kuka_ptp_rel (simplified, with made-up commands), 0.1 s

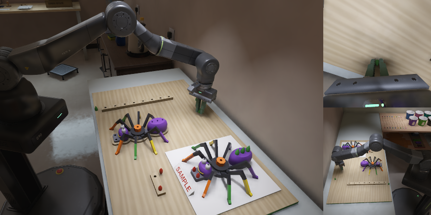R joints -26 77 33 0 70 -34, 747 259 837, 0 0 -100, -87 50 0, 12. Torso joints 503. Base. Camera 708 -548 1399, -14 81 -57, 98 19 2

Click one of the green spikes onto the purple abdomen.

PTP_REL {A1 0.29, A2 -3.28, A3 3.96, A4 -0.01, A5 -0.70, A6 0.65}
GRIP(0.0)
